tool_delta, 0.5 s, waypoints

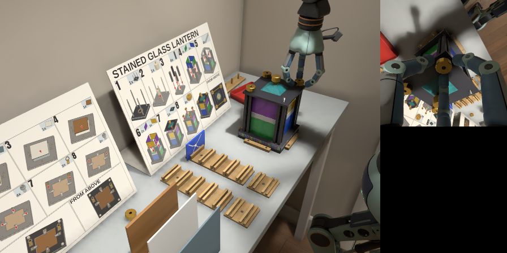R 297 432 821, 0 100 0, -26 0 -97, 34, tips 0 -25 146, 21 12 147, -21 13 147. Base. Camera 1396, -2 58 81, 100 3 0

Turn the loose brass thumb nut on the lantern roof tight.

R500500500500500415489t500505500i495497500m506496500 B500500500
